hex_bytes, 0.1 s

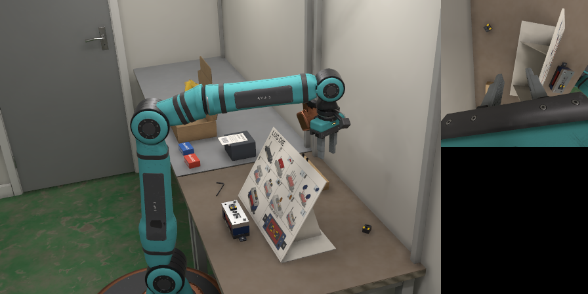R 284 809 1500, 0 100 0, -78 0 -63, 42. Base. Camera 1108, -3 46 89, 100 6 0

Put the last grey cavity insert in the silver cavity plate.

8BF7698B38087FE7AD9F3800800800
